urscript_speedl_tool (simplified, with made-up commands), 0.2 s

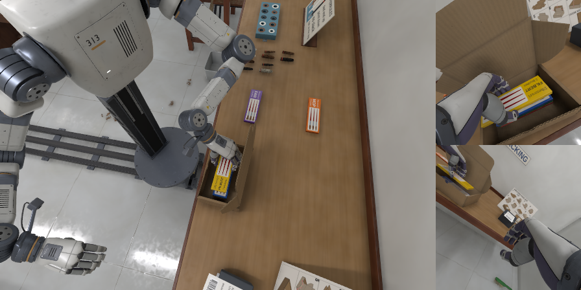R -373 703 -5, 33 94 -6, 92 -34 -18, 21, tips 15 29 124, 21 64 126, 4 64 126, -13 65 122, -27 67 109. L 0 771 280, 0 98 -21, -96 6 27, 50, tips 15 -17 124, 21 -81 125, 4 -82 125, -13 -82 122, -27 -78 109. Base. Camera 1676, -3 90 42, 100 3 0

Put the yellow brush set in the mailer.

right: speedl(in_tool([0.000, 0.000, 0.000, 0.00, 0.00, 0.00]), a=5)
right: rq_move(200)
right: set_thumb([0.000, 0.000, 0.000])
right: set_index([0.000, 0.000, 0.000])
right: set_middle([0.000, 0.000, 0.000])
right: set_ring([0.000, 0.000, 0.000])
right: set_little([0.000, 0.000, 0.000])
left: speedl(in_tool([0.015, -0.004, 0.008, 0.00, 0.00, 0.00]), a=5)
left: rq_move(163)
left: set_thumb([0.000, 0.000, 0.000])
left: set_index([0.000, 0.000, 0.000])
left: set_middle([0.000, 0.000, 0.000])
left: set_ring([0.000, 0.000, 0.000])
left: set_little([0.000, 0.000, 0.000])
set_base([0.000, 0.000, 0.00])
